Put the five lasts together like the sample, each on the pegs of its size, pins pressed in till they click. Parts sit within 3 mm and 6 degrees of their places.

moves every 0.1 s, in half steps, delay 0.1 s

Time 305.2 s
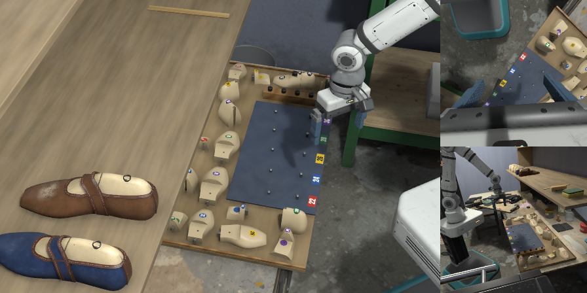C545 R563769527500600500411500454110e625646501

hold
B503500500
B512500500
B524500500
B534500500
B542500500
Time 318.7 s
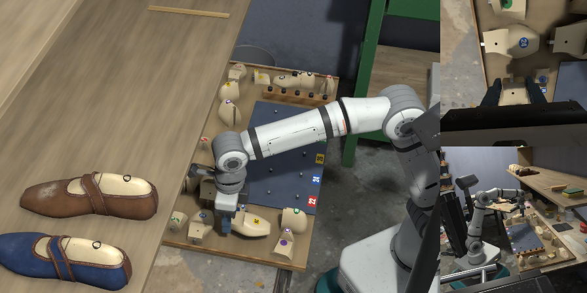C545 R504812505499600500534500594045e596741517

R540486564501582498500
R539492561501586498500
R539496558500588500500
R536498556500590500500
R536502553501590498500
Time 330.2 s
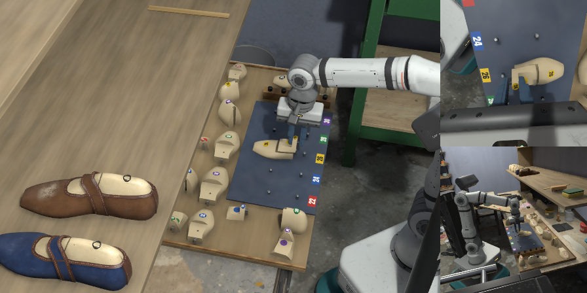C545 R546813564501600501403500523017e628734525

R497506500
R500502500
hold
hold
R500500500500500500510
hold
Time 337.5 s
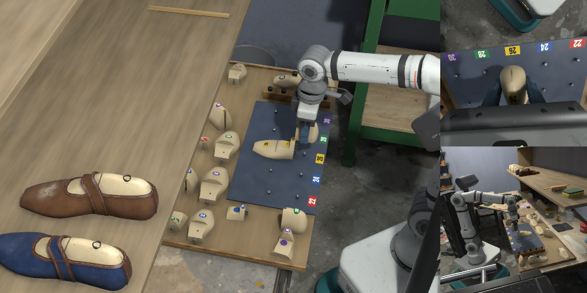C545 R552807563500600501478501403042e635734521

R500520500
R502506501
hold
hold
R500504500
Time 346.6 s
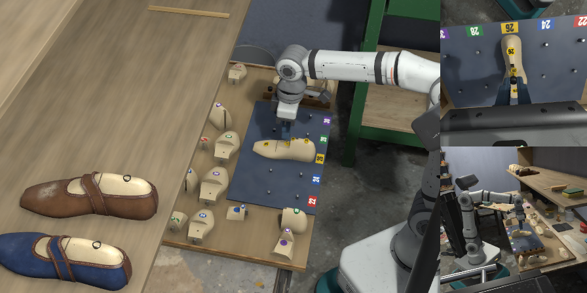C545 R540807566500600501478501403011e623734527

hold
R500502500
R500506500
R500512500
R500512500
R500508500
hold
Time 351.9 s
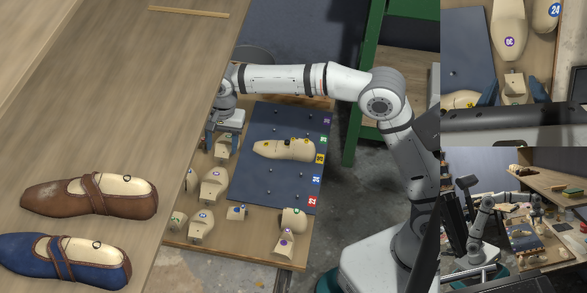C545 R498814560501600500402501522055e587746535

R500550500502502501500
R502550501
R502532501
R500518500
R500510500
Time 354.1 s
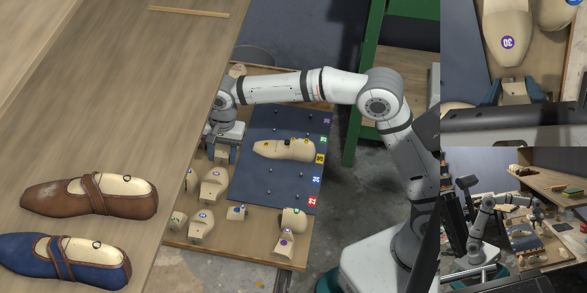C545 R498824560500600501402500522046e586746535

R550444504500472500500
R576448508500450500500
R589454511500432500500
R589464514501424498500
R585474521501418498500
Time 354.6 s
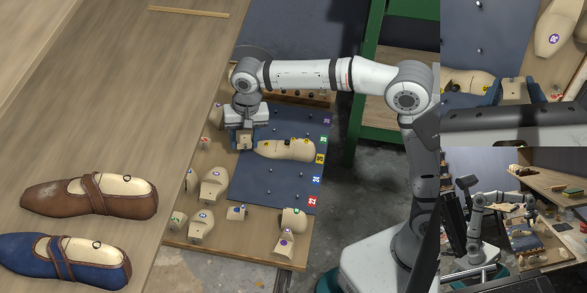C545 R517811563500600501403500475046e604739532

R583478527501416498500
R578484539501414498500
R574492549501414498500
R573502559500418497500
R569510564501426498500
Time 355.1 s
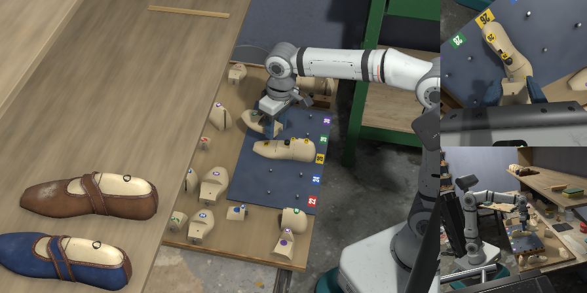C545 R537808574500600500447500415046e618735530

R558528559500442500500
R544542547500458500500
R526546528501476498500
R514536512
R503520503
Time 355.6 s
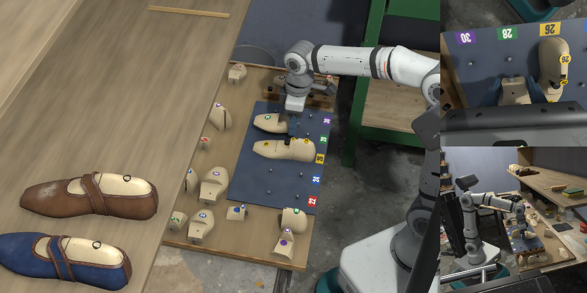C545 R547818584501600500477501403046e620735531

hold
hold
hold
R500504500
R500508500499500502500
R500512500
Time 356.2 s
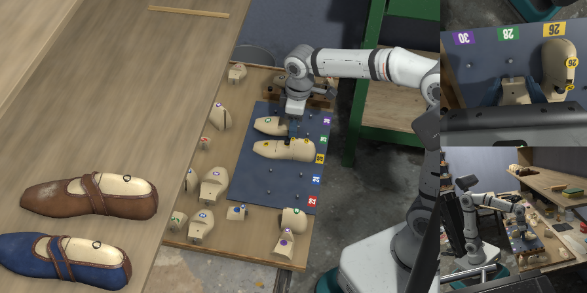C545 R547820584501600500477500403046e620735532

R500512500
hold
hold
hold
R500504500502500501500
R500510500
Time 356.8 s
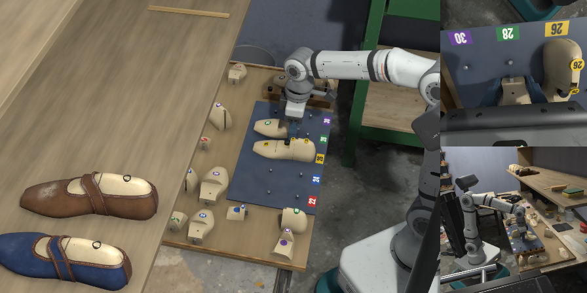C545 R547821584500600500477500403046e620735532

R500508500
R500506500500500500510
hold
hold
hold
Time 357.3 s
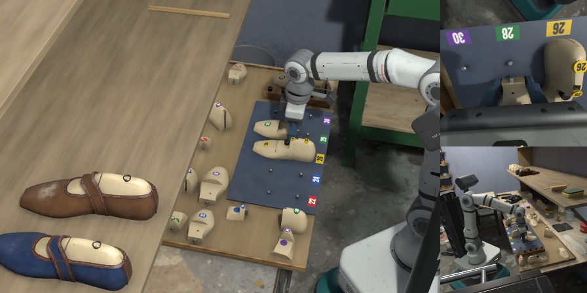C545 R547823584500600501477501403053e619735532

R500496500
R500478500
R497454497
R485430481
R472420462502500501472
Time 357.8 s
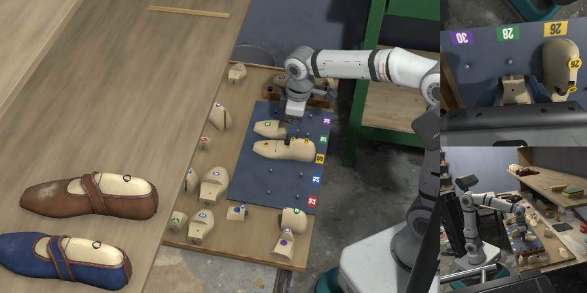C545 R547817583500600501477501403056e621735531

R455434439
R441456424
R432476416
R433488412
R435496411
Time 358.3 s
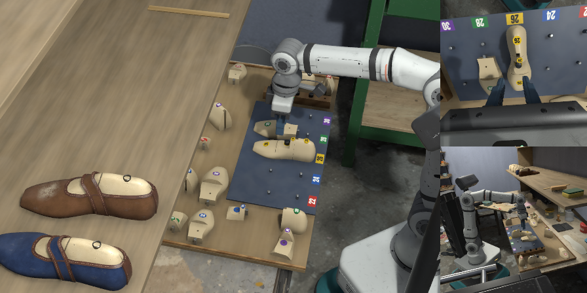C545 R533804566499600502477502403028e618735528

R437498408
R442502406
R444506403
R450512403
R455518399
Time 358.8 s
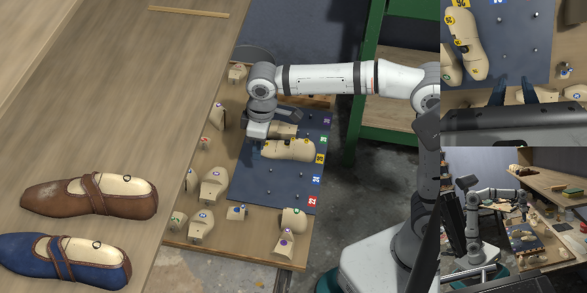C545 R517804541500600502477502403028e609737525

R461524399
R464528399497500500500
R454526407
R438522416
R420518430
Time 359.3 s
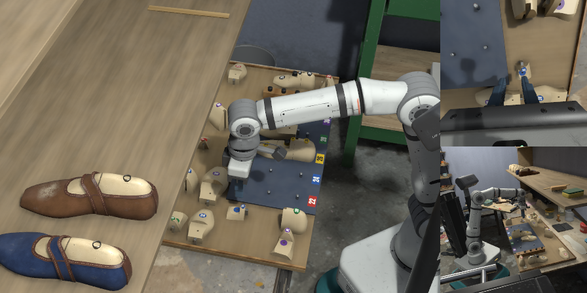C545 R506810515499600501477501403028e596741520

R407512445
R398506458
R396502470
R402500481
R414500488498498499500
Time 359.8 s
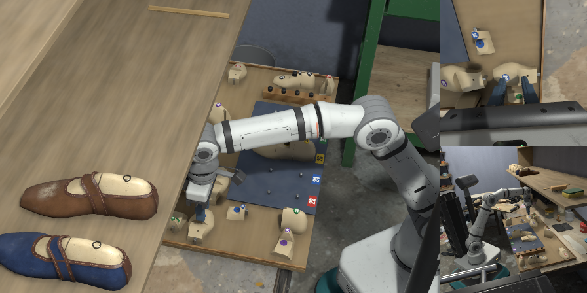C545 R481812503500600501477501403028e571756514

R436498494
R457498497
R480496498
hold
hold
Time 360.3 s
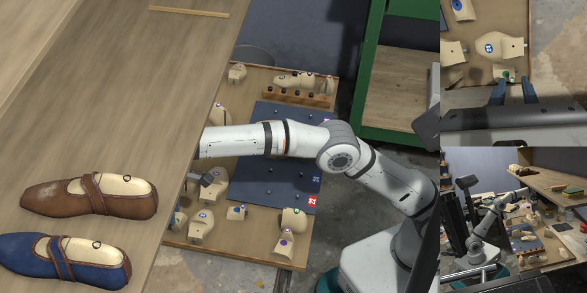C545 R469812501501600500478501403028e560766513

hold
R499520502
R500538500
R502542501
R503530500
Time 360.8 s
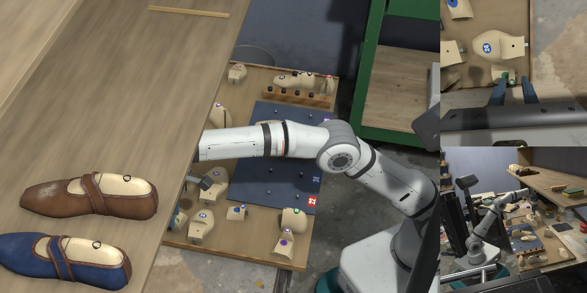C545 R468817501500600500478501402028e561765513

R500518500
R498510499
R500504500
hold
hold
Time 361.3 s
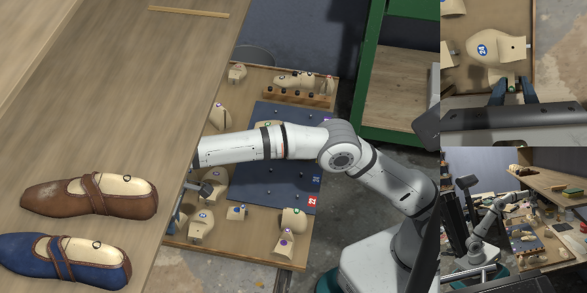C545 R468821501500600500478500402028e561765513

R500500500500500500472
hold
hold
hold
hold
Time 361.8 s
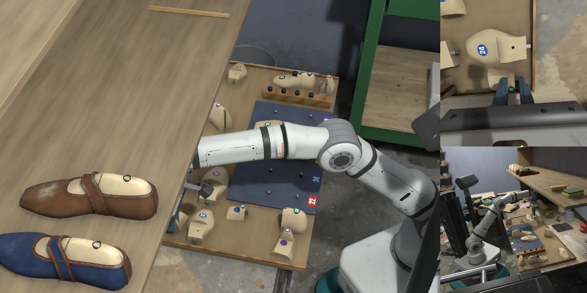C545 R468821501500600500478500402017e561765513

hold
R508478507502500504500
R515460516504498511500
R531452535506492527500
R547462552509486538500
R569466564510478531500
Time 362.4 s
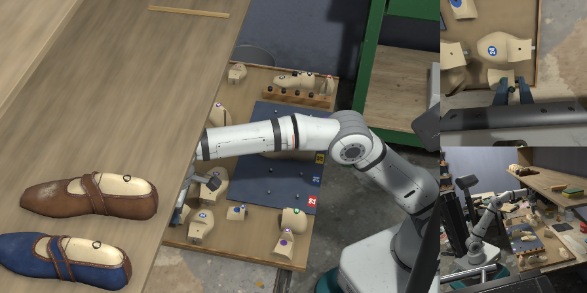C545 R473814506487599503482501402017e577751516

R582476567511468512500
R587484571511462499500
R588484572511456496500
R587484571512452495500
R585484570512450495500
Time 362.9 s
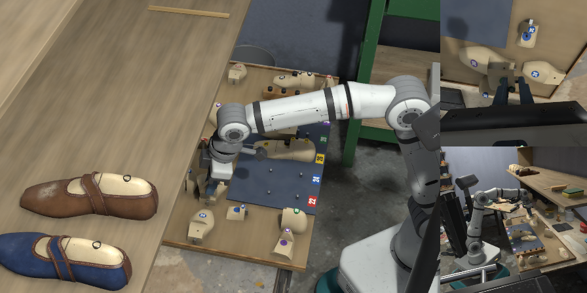C545 R494808525477597506514509401017e602739523

R584488571512448495500
R581492574514446496500
R579494577514444496500
R573494580515444495500
R569494585514446493500
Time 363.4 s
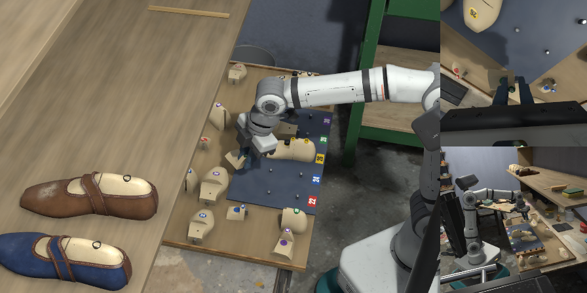C545 R516806544477597506559518421017e621735525

R571492586512446495500
R572492587511448494500
R574492586511452491500
R574496586505458483500
R578498584501462472500
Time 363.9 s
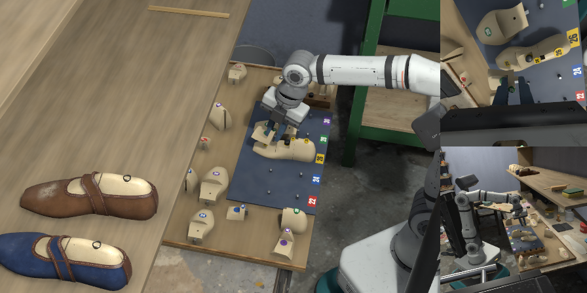C545 R535804567481598505589519458017e629734524

R571514576498470469500
R561528564497478473500
R541536544497488482500
R520536523
R506524508
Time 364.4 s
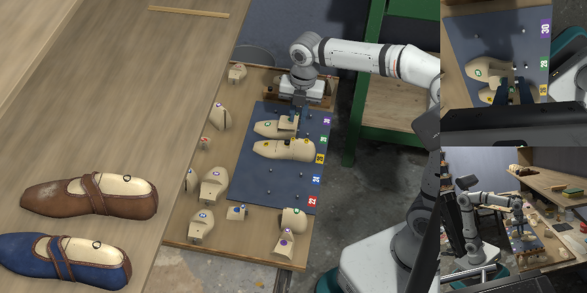C545 R550810583501600500597499477017e624735529

hold
hold
hold
hold
R494504500
R490510502
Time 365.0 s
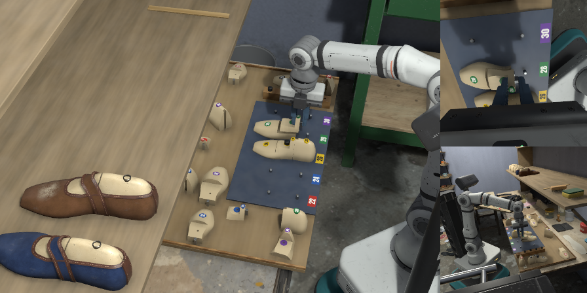C545 R550812583502600501597499477017e623735530

R490510502
R496506502
R500504500
hold
R500500500
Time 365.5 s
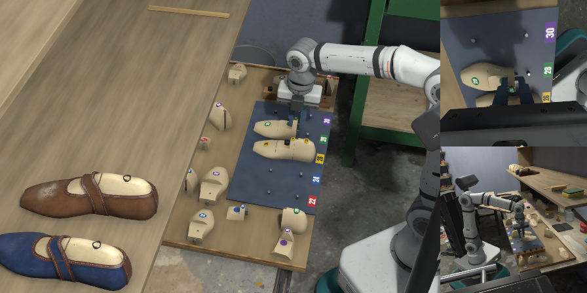C545 R549814584502600501597499477017e622735530

hold
R500500500500500500510
hold
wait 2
R500496500
R500478500
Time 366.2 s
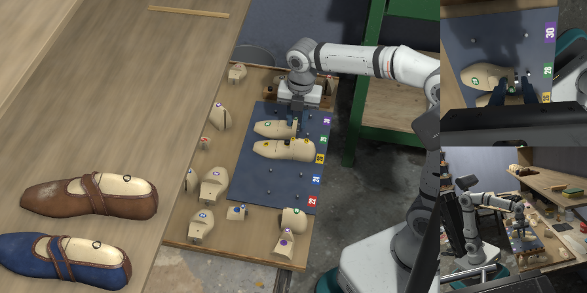C545 R549814584502600501597499477027e622735530

R500456494
R498436475500508500500
R495430451500518500523
R494448425500532500500
R491476407500544500500
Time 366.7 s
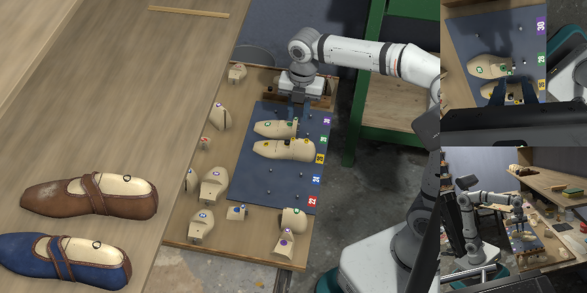C545 R548800577501600501595499468028e627734526

R493498398500554500500
R492506400500560500500
R492512403499564502500
R494514404499568502500
R494512404499570502500
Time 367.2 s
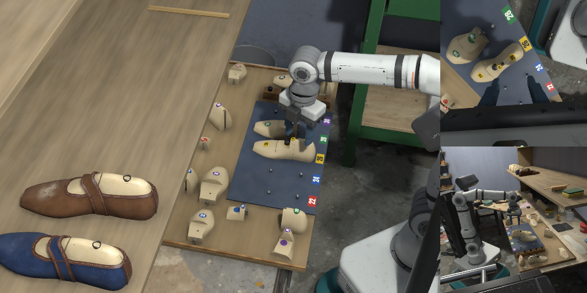C545 R546801551501600501566500425050e635734522

R493512406500570500500
R491514404500568500500
R492514403499566502500
R492514400499562502500
R492514400499556502500
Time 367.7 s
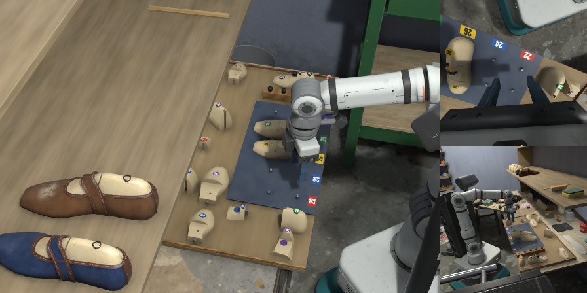C545 R544804526500600502511502401050e636734522

R493514408497546500500
R494512422497534500500
R493508441497522500500
R496506459499512502500
R497502479
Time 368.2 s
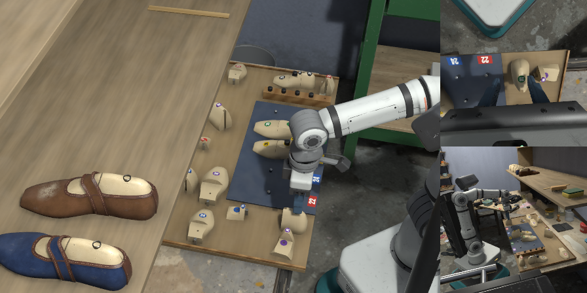C545 R543807505500600501478501402050e633734522

hold
R500500500498500499500
hold
R500504500
R500526500
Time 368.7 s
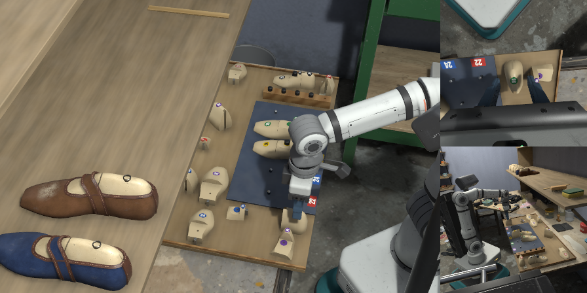C545 R542807504500600500477500403050e632734522

R500550500
R500564500
R500562500
R502550501
R502532501
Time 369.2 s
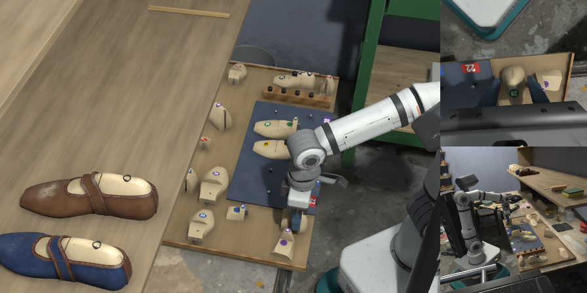C545 R542820504500600500478500403050e629734521

R500518500
R498510499
R500504500
hold
R500500500500500500460
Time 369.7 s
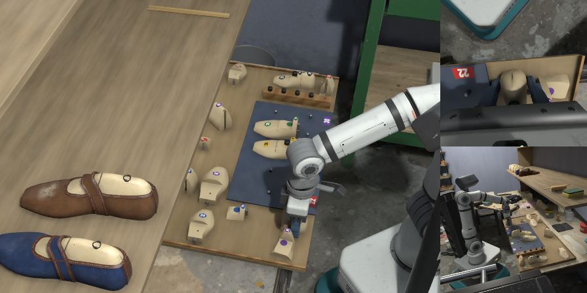C545 R542824504500600500478500403050e628734521

R500500500500500500460
R500500500500500500460
R500498500500500500490
R500498500500500500490
R500500500500500500490
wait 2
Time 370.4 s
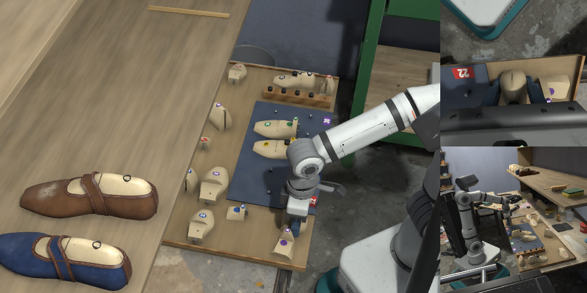C545 R542824504500600500478500403044e628734521

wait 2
R502480510
R506460527
R511448557
R517452587
R522458605
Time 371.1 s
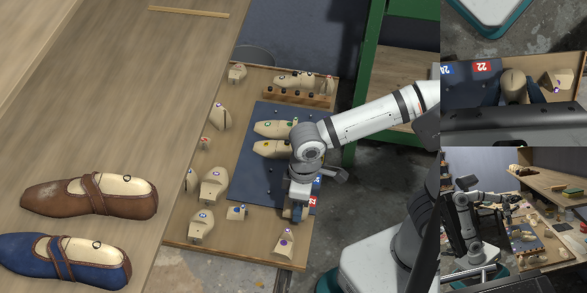C545 R545815515500600500477500403044e635734522

R524462609
R523466610
R523468613
R523468613
R524466612
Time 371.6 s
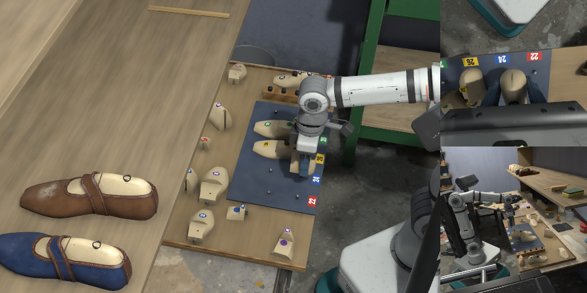C545 R551806544500600499477500403044e640734520

R524466612
R523468613
R523478613
R523492611
R519522591
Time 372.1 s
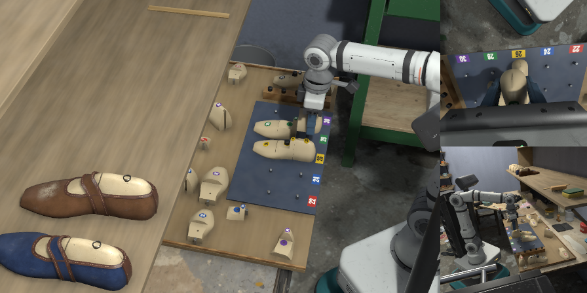C545 R557800573501600499477500403044e634734521

R511546566
R506552535
R504542514
R502522501
hold
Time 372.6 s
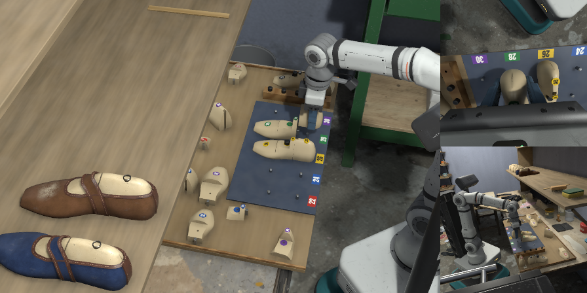C545 R559810582501600500477500403044e630734525

hold
R500504500
R500510500500498500500
R500514500
R500512500
R500508500
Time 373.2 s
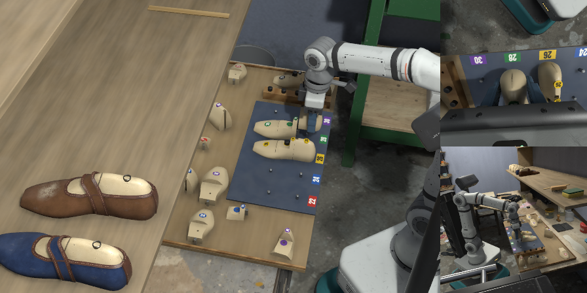C545 R559812582501600500478500402044e630734525

hold
hold
hold
R500514500500502500500
R500528500499504502500
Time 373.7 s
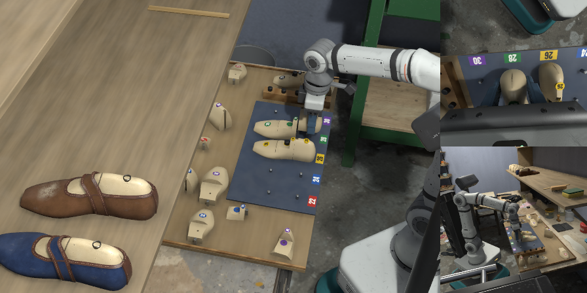C545 R559814582501600500478500402044e630734525

R496528502
R494518500
R497514500
R500514500
hold
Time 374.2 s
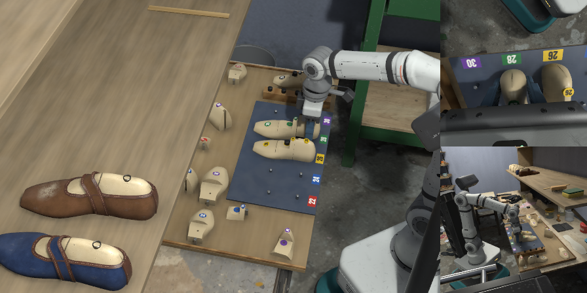C545 R558820582500600500477500403044e628734526

R500500500
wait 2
R500504500
R500508500500498497500
R500510500
R500510500
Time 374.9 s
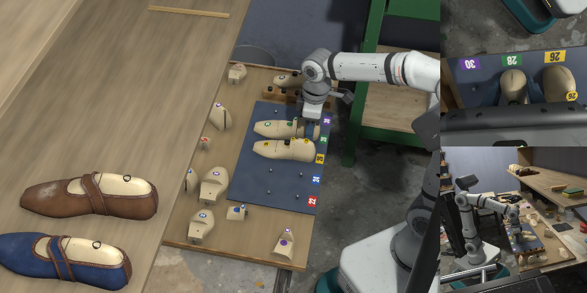C545 R558821582502600500478500403044e627734527

R500506500
R500504500500500500510
hold
hold
hold
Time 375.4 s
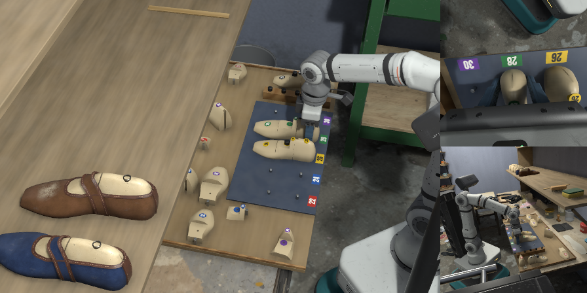C545 R558822582501600500478500403054e627734527

R500498500
R500480500
R500458500
R499432504
R501418511
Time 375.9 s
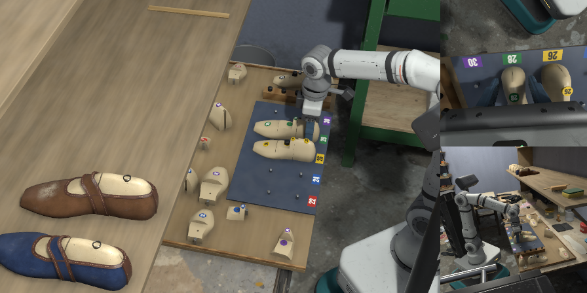C545 R558815582501600500478500403054e628734526

R502420537
R505436563500500500470
R507472586
R509504596
R509530599
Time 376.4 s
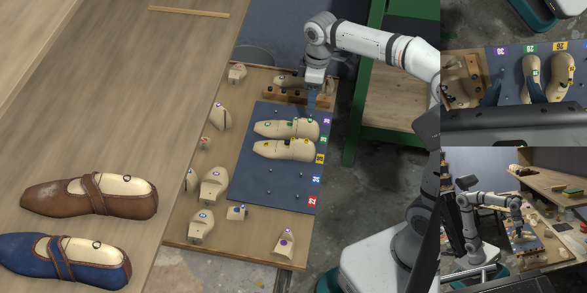C545 R560802599501600499478500403038e623735532

R509538593502500501500
R508540579
R505536563
R504526546
R503518530
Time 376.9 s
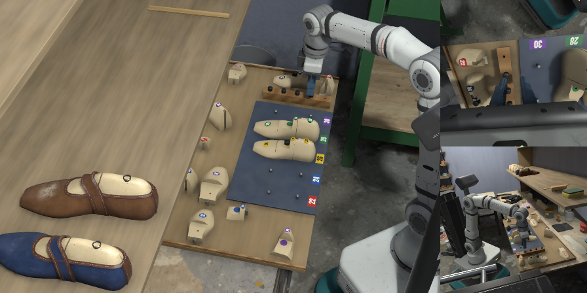C545 R561812618501600499478500403024e616738545

R501508514
hold
R500500500
hold
R500502500
R500506500
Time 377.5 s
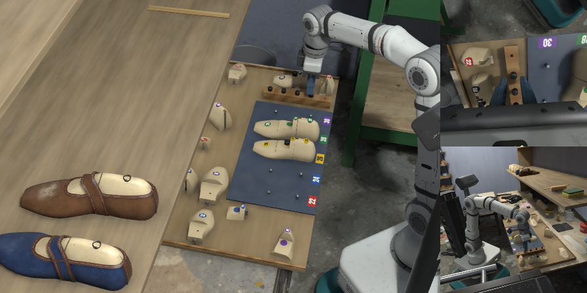C545 R562813620501600500478500403024e616738546

R500512500
R500520500
R500524500
R501518498
R501510498
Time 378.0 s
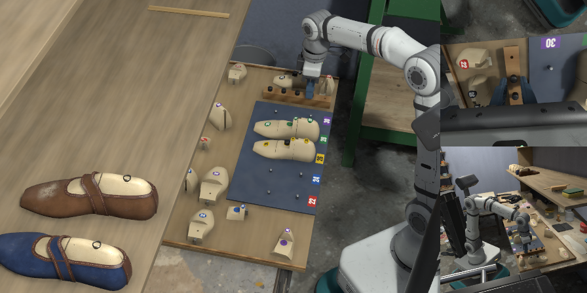C545 R562818620501600500478500403024e615738547

hold
hold
R500500500500500500476
hold
hold
hold
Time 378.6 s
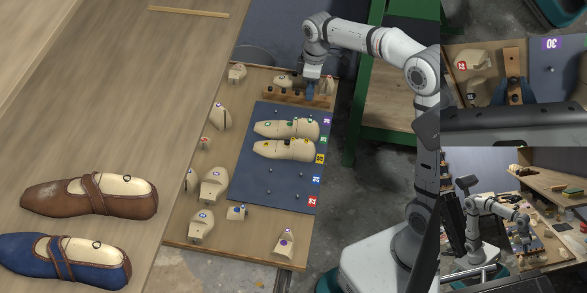C545 R562818620501600500478500403014e615738547

hold
hold
hold
hold
R500480500
R500458500
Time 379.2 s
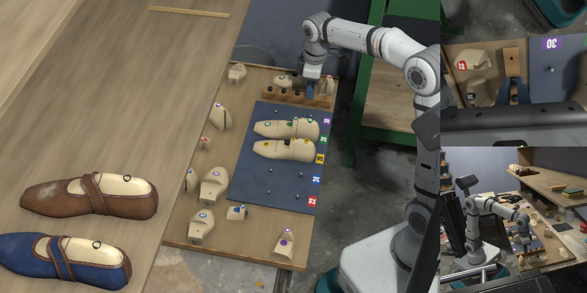C545 R562817620501600500478500403011e615738546

R497430492
R492418482
R478422459
R465440437
R457464419
